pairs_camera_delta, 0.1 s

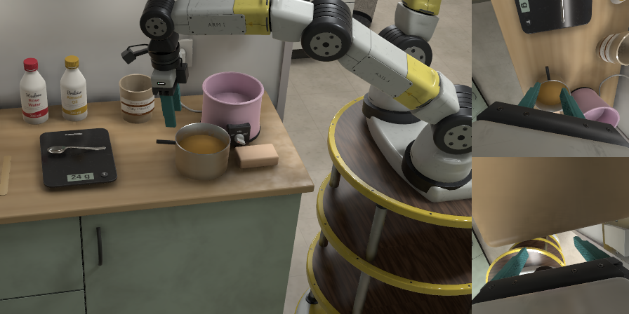R 140 -344 1976, -7 80 60, -24 -59 77, 110. L -145 -100 1825, 6 74 67, 15 -67 73, 49. Camera 1173, 7 -80 -60

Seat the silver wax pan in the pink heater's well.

R: position x=+0 y=+0 z=+0 | L: position x=-9 y=+12 z=+4 rotation rx=+1.2 ry=-4.7 rz=-6.2
